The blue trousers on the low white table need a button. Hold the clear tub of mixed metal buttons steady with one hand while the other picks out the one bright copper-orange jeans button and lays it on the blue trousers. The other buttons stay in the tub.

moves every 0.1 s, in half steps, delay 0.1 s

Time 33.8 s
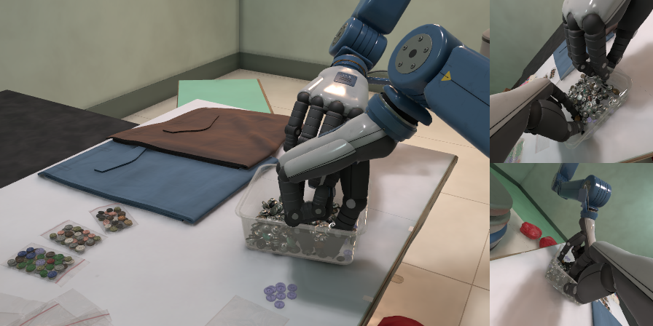C526 R534600433473589464479458412000t521557676i530575678m505576677r483578673l460574655e610469509 L525605394497598481592495461000t530450678i530416678m508443591r486447584l470446578e583546285

Lt501495499i500501500
Lt501495499
Lt501495499
L500498500t501495499
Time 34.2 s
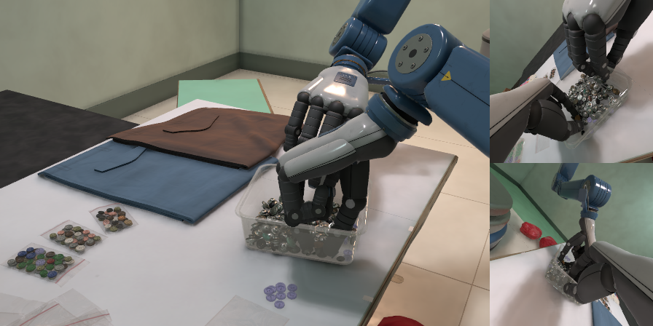C526 R534600433473589464479458412000t521556676i530575678m505576677r483578673l460574655e610469509 L525605394497598481592495461000t531449678i531415678m508443591r486447584l470446578e583546285

L500494500
L500490500t501494499
L500486500
L500484500i500502500
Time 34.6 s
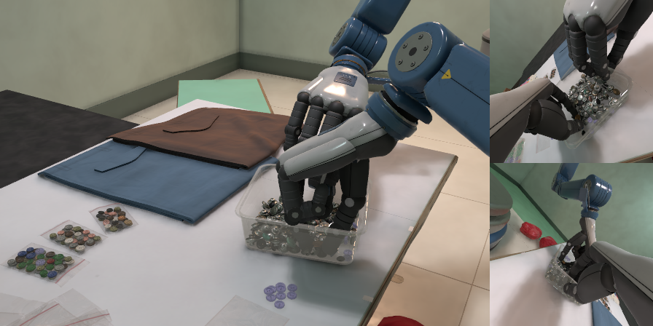C526 R534600433473589464479458412000t521556676i530575678m505576677r483578673l460574655e610469509 L525604394497598481592495461000t532448678i531414679m508443591r486447584l470446578e583545285

L501484502t500497499
L501488502t500498500
Lt500499500i500502499
hold
